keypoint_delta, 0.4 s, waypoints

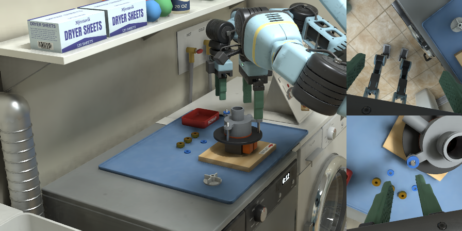R 127 601 1780, -1 100 0, 21 0 -98, 34. L 174 488 1344, 0 100 0, -10 0 100, 110. Base. Camera 794, -2 35 94, 100 5 0

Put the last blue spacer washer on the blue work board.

R517508486490500496514500504 L500500500 B500500500
